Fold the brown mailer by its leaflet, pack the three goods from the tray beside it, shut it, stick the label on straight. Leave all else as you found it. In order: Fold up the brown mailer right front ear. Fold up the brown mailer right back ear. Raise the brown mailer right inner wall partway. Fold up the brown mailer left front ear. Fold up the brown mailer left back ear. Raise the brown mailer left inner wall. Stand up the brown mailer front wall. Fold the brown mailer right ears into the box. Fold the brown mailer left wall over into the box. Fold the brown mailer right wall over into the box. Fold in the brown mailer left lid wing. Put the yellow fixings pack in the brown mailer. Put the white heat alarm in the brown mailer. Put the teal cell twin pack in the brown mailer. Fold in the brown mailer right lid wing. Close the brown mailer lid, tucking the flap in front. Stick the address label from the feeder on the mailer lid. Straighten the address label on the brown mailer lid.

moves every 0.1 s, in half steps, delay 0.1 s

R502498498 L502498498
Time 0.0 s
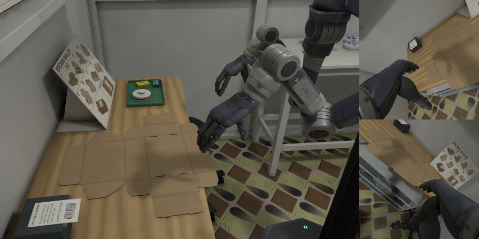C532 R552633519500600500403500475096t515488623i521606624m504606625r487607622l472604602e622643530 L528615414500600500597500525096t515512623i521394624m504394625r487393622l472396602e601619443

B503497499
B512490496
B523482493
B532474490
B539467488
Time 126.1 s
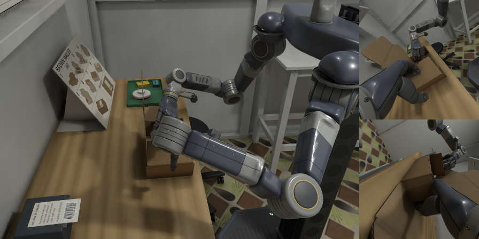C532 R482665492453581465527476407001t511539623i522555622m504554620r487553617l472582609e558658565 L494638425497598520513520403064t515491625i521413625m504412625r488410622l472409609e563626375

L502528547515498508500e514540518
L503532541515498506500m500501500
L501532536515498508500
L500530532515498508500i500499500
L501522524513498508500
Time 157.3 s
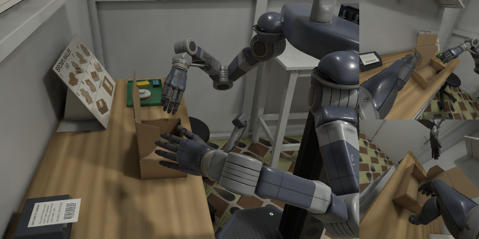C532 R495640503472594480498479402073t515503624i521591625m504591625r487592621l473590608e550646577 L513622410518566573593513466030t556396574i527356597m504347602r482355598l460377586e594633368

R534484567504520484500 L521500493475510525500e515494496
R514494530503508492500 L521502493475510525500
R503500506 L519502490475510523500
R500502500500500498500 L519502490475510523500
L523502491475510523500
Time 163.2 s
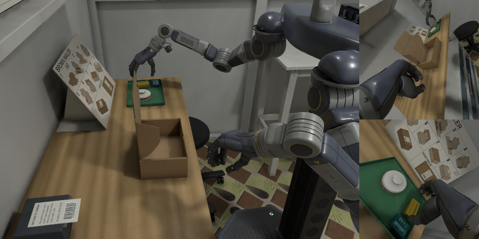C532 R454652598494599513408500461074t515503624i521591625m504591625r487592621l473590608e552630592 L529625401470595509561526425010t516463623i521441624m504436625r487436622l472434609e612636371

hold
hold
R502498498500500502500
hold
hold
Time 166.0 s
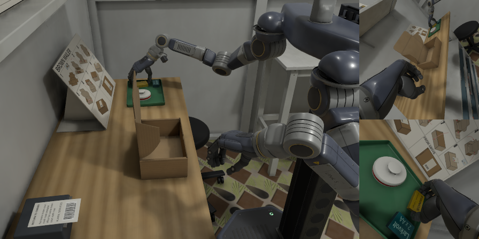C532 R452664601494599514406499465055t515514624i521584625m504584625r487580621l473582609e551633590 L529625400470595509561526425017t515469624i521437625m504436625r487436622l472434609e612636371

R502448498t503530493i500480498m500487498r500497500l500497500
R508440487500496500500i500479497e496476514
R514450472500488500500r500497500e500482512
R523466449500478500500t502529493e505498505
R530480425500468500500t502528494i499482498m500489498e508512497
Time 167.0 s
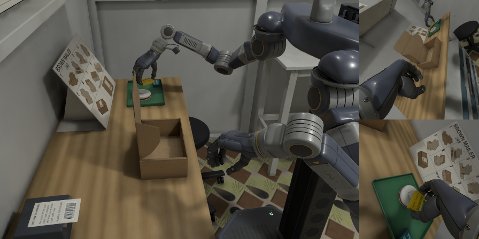C532 R462649576489599512425500433054t516515624i521583625m504583625r487577621l473579609e553633591 L529625400471595508561526425017t515469624i521437625m504436625r487436622l472434609e612636371

R535488416498464500500t501523496e493508491
R535490416500464500500e491506491
R535488416500464500500t501524495i499484498m500490498e487504490
R535488416498464500500e483502488
R535488418498466498500t502526495e480500487
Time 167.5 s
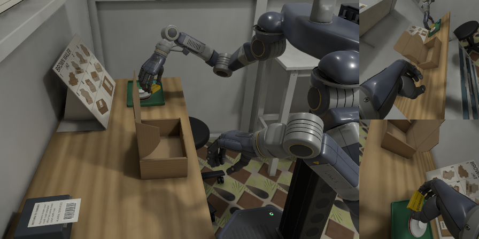C532 R472646552486599508453500412054t516514624i521583625m504583626r487577621l473579609e551635589 L529625400471595508561526425017t515469624i521437625m504436625r487436622l472434609e612636371

R533488418500466500500e476498487
R533488418500464500500e472496484
R535488418500464500500e468494482
R535490418498464500500e466494479
R531490415498464500500e463492477
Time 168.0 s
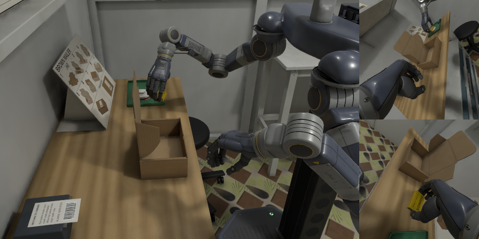C532 R480643531484599503482500402054t516514624i520583625m503583625r487577621l473579609e544634584 L529625400471595509561526425017t515469624i521437625m504436625r487436622l472434609e612636371

R527492415500468500500
R524494410500478500500
R521496404
R517496401498498500500
R515498401e458488454
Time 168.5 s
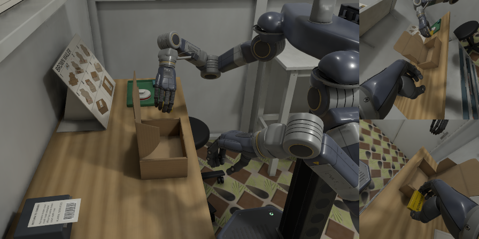C532 R488641503484599499510500400054t516514624i520583625m503583625r487577621l473579609e533633576 L529625400471595508561526425017t515469624i521437625m504436625r487436622l472434609e612636371

R511500399500500500500e456484452
R511500399e457484446
R511500399t500526494i500484498e460484438
R511500399e464486435
R511500401e466482433
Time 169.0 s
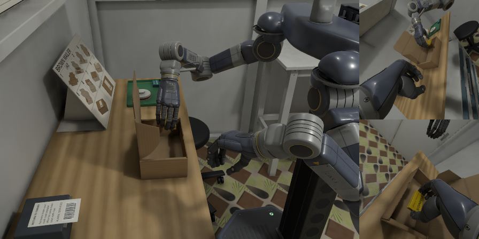C532 R492641474485599499510501401054t516514624i520583625m503583625r487577621l473579609e521628561 L529625400471595508561526425017t515469624i521437625m504436625r487436622l472434609e612636371

R510500409
R507500444
Rt502525495
R501498504
hold
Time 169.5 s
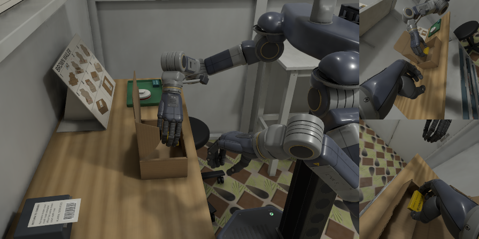C532 R494642455485599499510501401054t515514624i520583625m503583625r487577621l473579609e516625547 L529626400471595509561526425017t515469624i521437625m504436625r487436622l472434609e612636371

hold
hold
hold
R501500504
Rt502524496i500485499m501491499
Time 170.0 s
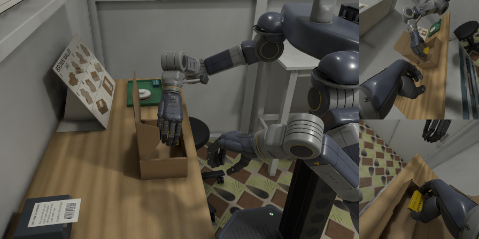C532 R494642455485599499510500401054t515514624i520583625m504583625r487577621l473579609e516625547 L529625400470595509561526425017t515469624i521437625m504436625r487436622l472434609e612636371

R501498504
hold
hold
R502530502t502525495i500484498
R502560502
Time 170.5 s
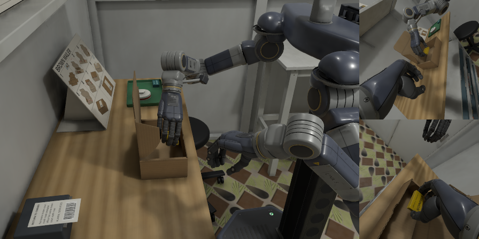C532 R493642456484599499510500401054t515514624i521583626m504583626r487577621l473579609e516625548 L529625400470595509561526425017t515469624i521437625m504436625r487436622l472434609e612636371

R502566502
R502562502t502526494m500490498
R502552502
R502540502e513516506
R502532502e509510505
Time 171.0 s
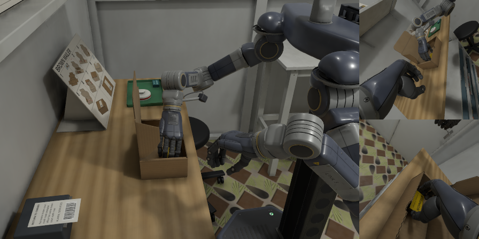C532 R494659456485599499510500401054t515515624i521583626m504583626r487577621l473579609e522635549 L529625400470595509561526425017t515469624i521437625m504436625r487436622l472434609e612636371

R502526502
R502512502t503525495
R502502502
hold
hold
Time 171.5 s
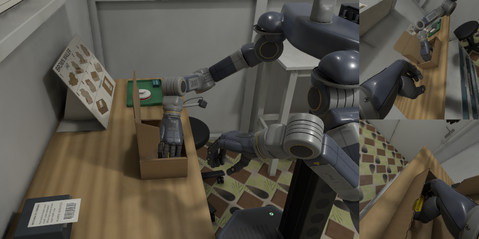C532 R494664456485599499510500401054t516514624i521583626m504583625r487577621l473579609e523637550 L529625400470595509561526425017t515469624i521437625m504436625r487436622l472434609e612636371

Rt501513498i500492499m500495499
Rt499500500i500500501m500500501
Rt500499500i500501500m500502500r500502500l500502500
Rt500498500i500503500m500503500r500503500l500503500
Rt500497500i500504500m500504500r500505500l500504500
Rt500490500i500508500m500507500r500511500l500510499
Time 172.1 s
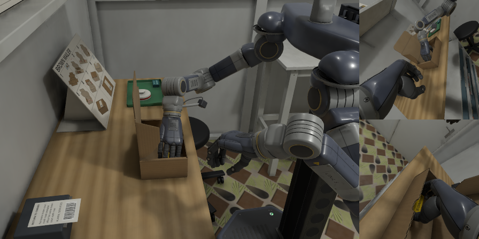C532 R494664456485599499510500401059t516512624i521585626m504585626r487578621l473581609e523637550 L529625400470595509561526425017t515469624i521437625m504436625r487436622l472434609e612636371

Rt499483500i500515500m500514500r500516500l500515497
R502498502t500482499i500516498m500518499r500524500l499518494
Rt500485498i500509498l499513494
Rt500492499i500504499
hold
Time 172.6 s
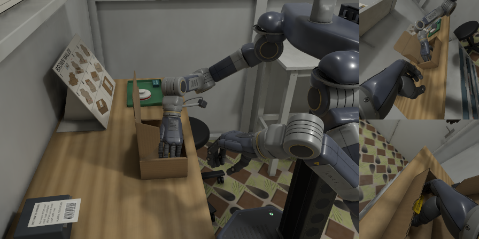C532 R494664456485599499510500401096t516492624i521601626m504605625r487604622l472601604e523637550 L529625400470595509561526425017t515469624i521437625m504436625r487436622l472434609e612636371

hold
hold
hold
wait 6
R502488502
R502474502
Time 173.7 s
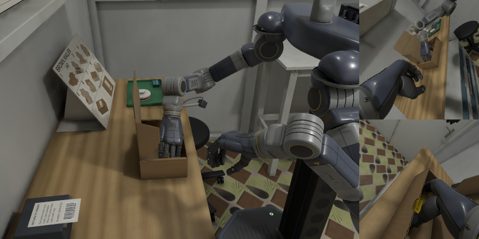C532 R494664456485599499510500401096t515488623i521604625m504606625r487607622l472603603e523637550 L529625400470595509561526425017t515469624i521437625m504436625r487436622l472434609e612636371

R502458500
R502444500
R501434504
R499422506e474458497
R499432526500502500500e482464512
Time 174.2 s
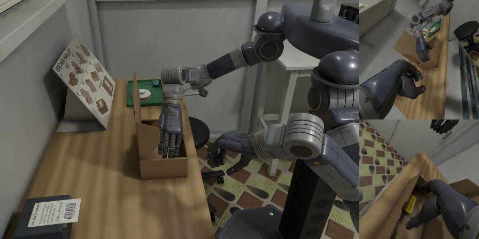C532 R494653456485599499510500401096t515488623i521604625m504607625r487607622l472603603e519631549 L529625400470595509561526425017t515469624i521437625m504436625r487436622l472434609e612636371

R496460560500506498500e505490539
R490484588498508498500e523510557
R489494599498510498500e532516565
R489498601501510496500e536516561
R489498601501510496500e539514558
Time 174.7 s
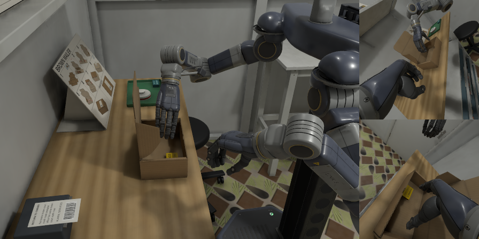C532 R491641473486599499504499400096t515488623i521604625m504607625r487607622l472603603e522629560 L529625400470595509561526425017t515469624i521437625m504436625r487436622l472434609e612637371

R489500601501510496500e541514556
R489500601502510498500e540510550
R489498601500510498500e540508546
R489498601501510496500e539506541
R489498599501510496500e535502537
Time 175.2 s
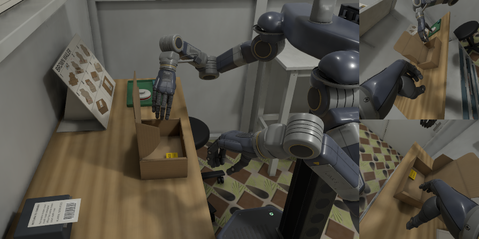C532 R487641501488599500494499400096t515488623i521604625m504607625r487607622l472603603e533633576 L529625400470595509561526425017t515469624i521437625m504436625r487436622l472434609e612636371

R487498599501510496500e534500533
R479498594503510496500e527494528
R467498582502510498500e512486520
R449498568500508500500e494478511
R430500553500508500500e475470503
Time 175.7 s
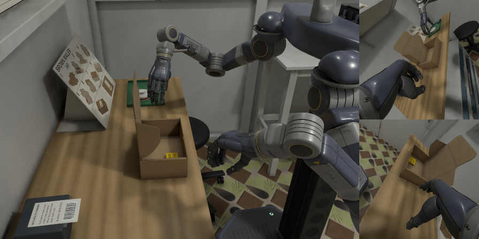C532 R481641527491600501484500401096t515488623i521604625m504607625r487607622l472603603e541632584 L529625400470595509561526425017t515469624i521437625m504436625r487436622l472434609e612636371

R423502546502508500500
R425504547502506500500
R438510556500506500500
R458516571500506502500
R475522583502506502500
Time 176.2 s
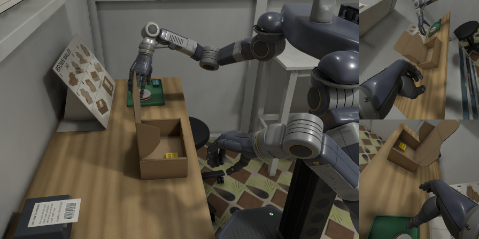C532 R461642542493600501478500402096t515488623i521604625m504607625r487607622l472603603e534624583 L529625400471595509561526425017t515469624i521437625m504436625r487436622l472434609e612636371

R486528591e510488515
R492530594500504502500e510486517
R493530596
R497524572502504500500
R500510532
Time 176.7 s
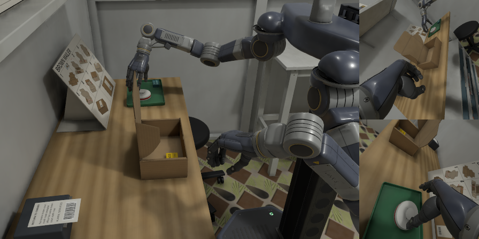C532 R456650567491600501474499403096t515488623i521604625m504607625r487607622l472603603e536621587 L529625400470595509561526425017t515469624i521437625m504436625r487436622l472434609e612636371

hold
hold
hold
hold
hold
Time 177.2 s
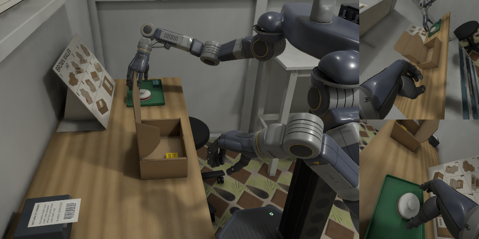C532 R456652571492600503473500404096t515488623i521604625m504607625r487607622l472603603e536620587 L529625400470595509561526425017t515469624i521437625m504436625r487436622l472434609e612636371

hold
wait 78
R502520498
R502538498
R502540500
R502534500
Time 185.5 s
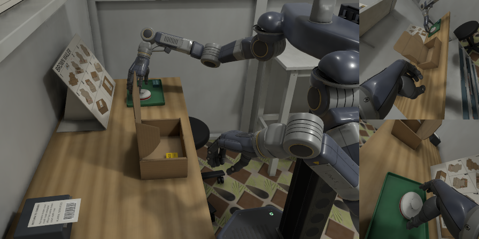C532 R456657571492600503473500404096t515488623i521604625m504607625r487607622l472603603e537622587 L529625400471595509561526425017t515469624i521437625m504436625r487436622l472434609e612636371

R502528500
R504524499
R504514499
hold
hold
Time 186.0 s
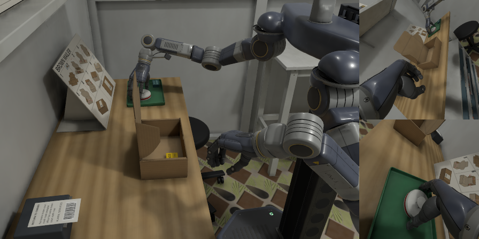C532 R456664571492600503473500404096t515488623i521604625m504607625r487607622l472603603e537626585 L529625400471595509561526425017t515469624i521437625m504436625r487436622l472434609e612636371

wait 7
Rt500513501i500492500m500491500r500491500l500493504
Rt500515501i500488500m500487500r500488500l500490505
Rt500507500i500489500m500487500r500488500l500495503
Rt499499500i500499500m500494500r500495500l500497501
Rt500508501i499496501m500499501r500493500l500496501
Rt500522501i499491501m500498500
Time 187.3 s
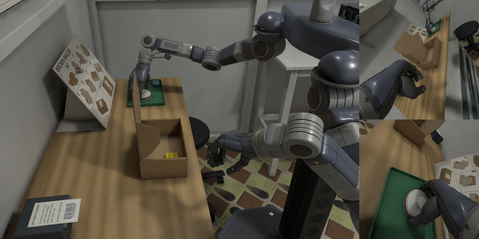C532 R456664571492600503473500404082t515497624i521594625m504594625r487594622l473592608e538626585 L529625400471595508561526425017t515469624i521437625m504436625r487436622l472434609e612636371

Rt501531499i499486500m500495500
Rt502534497i500482500m500491499r500496500
R500484500t501532498m500491500
R502458500t501529498
R503440492t500526499i499484501m500492500e497476510
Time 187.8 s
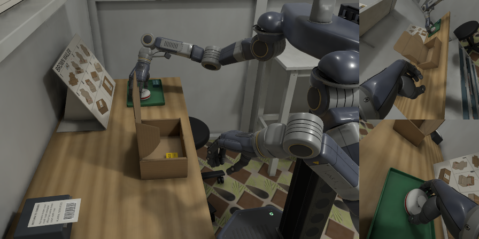C532 R456663571492600503473500404078t516502625i522594625m504595625r487590622l473587610e537625586 L529625400471595508561526425017t515469624i521437625m504436625r487436622l472434609e612636371

R504440482t500525499i499485501m500493500e495476509
R507452459500498500500t500524499
R508464426498496500500
R508472406
R511474403500498500500
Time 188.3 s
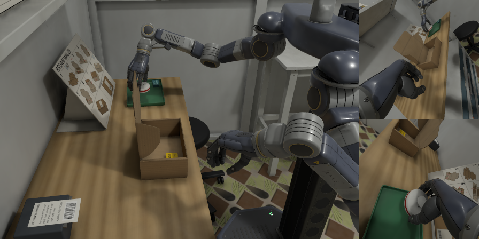C532 R457648559492600502475500403078t516502625i521594625m504595625r487590622l473587610e536622586 L529625400471595508561526425017t515469624i521437625m504436625r487436622l472434609e612636371

R513474403500496500500e486504484
R515476405500496500500e484500484
R524478412500496500500e488506484
R539482422498496500500e496512487
R555486437498494500500e509520495
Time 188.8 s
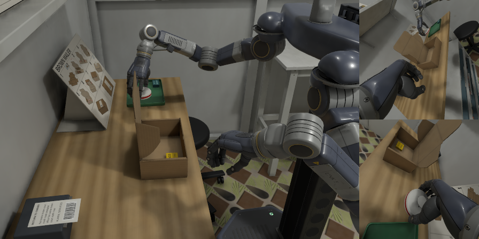C532 R462642533492600503478501403078t516502625i521594625m504595625r487590622l473587610e533624582 L529625400471595509561526425017t515469624i521437625m504436625r487436622l472434609e612636371

R573492451500494500500e522526503
R580496456500494500500t499524499m501493500e526530503
R575498451498492500500e520526499
R558500441
R538500426
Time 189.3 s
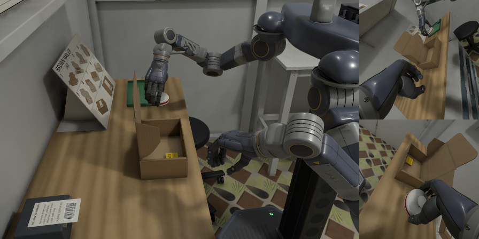C532 R481641518491600501484500401078t515501625i521594625m504595625r487590622l473587610e538631582 L529625400470595508561526425017t515469624i521437625m504436625r487436622l472434609e612636371

R522500412
R511500405
R505500402e455488458
R505500400e454484454
R505500402e456484448
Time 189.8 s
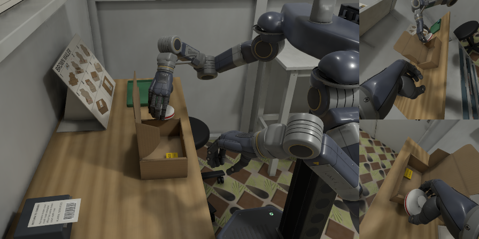C532 R485641495492600502484500401078t515501625i521594625m504595625r487590622l473587610e530631572 L529625400471595509561526425017t515469624i521437625m504436625r487436622l472434609e612636371

R505500402
R504500426
R502498466
hold
hold
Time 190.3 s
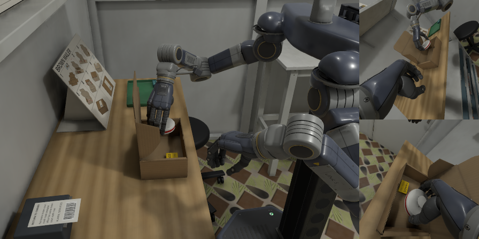C532 R486642473492600502484500401078t515501625i521594625m504595625r487590622l473587610e521628560 L529626400471595509561526425017t515469624i521437625m504436625r487436622l472434609e612636371

hold
hold
hold
R501498504
hold
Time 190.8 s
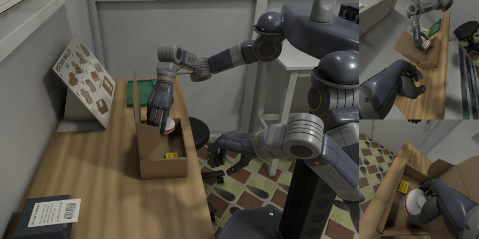C532 R486642474492600501484500401078t515501625i521594625m504595625r487590622l473588610e521628560 L529625400470595509561526425017t515469624i521437625m504436625r487436622l472434609e612636371

hold
hold
R502530500
R502560500
R502568502
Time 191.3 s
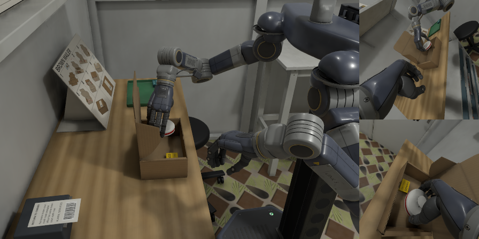C532 R486646474492600501484500401078t515501625i521594625m504595625r487590622l473588610e522630560 L529625400470595509561526425017t515469624i521437625m504436625r487436622l472434609e612636371

R502560502e522528505
R502550500
R502542500
R504532503
R504524503
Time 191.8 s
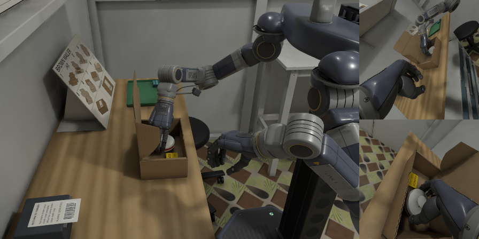C532 R486660474492600501484500401078t515501625i521594625m504595625r487590622l473588609e528638561 L529625400471595509561526425017t515469624i521437625m504436625r487436622l472434609e612636371

R502512502
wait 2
Rt499518500i499489501m500495500r501497500
Rt500506500i500496500m500498500r500499500l500501500
Rt500499500i500501500m500501500r500501500
Rt500498500i500502500m500502500r500502500l500502499
Rt500498500i500504500m500504500r500504500l500503499
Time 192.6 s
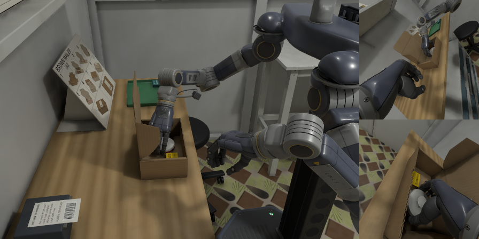C532 R486664474492600501484500401081t515499624i521595625m504596625r487590622l473589609e530640561 L529625400471595509561526425017t515469624i521437625m504436625r487436622l472434609e612636371

Rt500497500i500504500m500505500r500505500l500504499
Rt500493500i500505500m500505500r500511500l499510496
Ri500504500r500508500
Rr500506500l499507496
hold
